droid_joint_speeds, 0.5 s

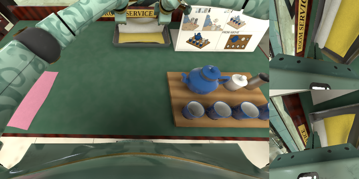R joints 114 20 -110 71 -131 63 -42, 760 -133 915, 67 -1 -75, -75 1 -67, 2. L joints 92 8 -68 62 62 -88 -14, 763 60 917, 67 1 -74, -74 2 -67, 2. Torso joints 207. Base. Head 0 63. Camera 190 0 1219, 45 0 -89, 0 -100 0

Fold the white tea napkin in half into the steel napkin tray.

[-0.03, 0.05, -0.03, 0.14, 0.16, 0.15, -0.09, 0.97, -0.08, 0.06, -0.03, 0.16, 0.29, -0.25, 0.14, 0.97, 0.000, 0.000, 0.000, 0.000, 0.00, 0.00]
